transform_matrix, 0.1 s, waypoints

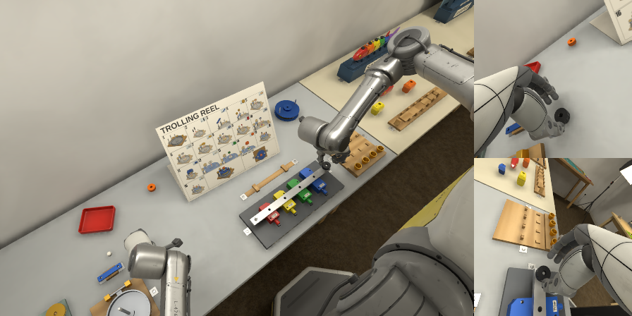R 435 -197 105, 0 0 -100, -42 -91 0, 39, tips 14 23 134, 26 79 135, 7 79 136, -11 44 71. L 559 470 44, 0 0 -100, -100 -9 0, 44, tips 14 -21 134, 26 -81 136, 7 -81 135, -11 -44 71. Base. Camera 157 421 952, 47 -35 -81, -60 -80 -1
right matrix: 0.909 -0.417 -0.001 0.435 -0.417 -0.909 -0.001 -0.197 -0.001 0.001 -1.000 0.105; gripper: 0.039; thumb: 0.014 0.023 0.134; index: 0.026 0.079 0.135; middle: 0.007 0.079 0.136; ring: -0.011 0.044 0.071
left matrix: 0.091 -0.996 0.004 0.559 -0.996 -0.091 -0.004 0.470 0.004 -0.003 -1.000 0.044; gripper: 0.044; thumb: 0.014 -0.021 0.134; index: 0.026 -0.081 0.136; middle: 0.007 -0.081 0.135; ring: -0.011 -0.044 0.071
base: 0.000 0.000 0.000

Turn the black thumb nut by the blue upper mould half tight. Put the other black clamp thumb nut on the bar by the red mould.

right matrix: 0.909 -0.417 -0.002 0.435 -0.417 -0.909 -0.001 -0.197 -0.001 0.002 -1.000 0.096; thumb: 0.014 0.022 0.134; index: 0.026 0.078 0.135; middle: 0.007 0.078 0.135
left matrix: 0.091 -0.996 0.003 0.557 -0.996 -0.091 -0.004 0.470 0.004 -0.002 -1.000 0.035; thumb: 0.014 -0.022 0.134; index: 0.026 -0.080 0.136; ring: -0.011 -0.043 0.071
base: 0.000 -0.001 0.000
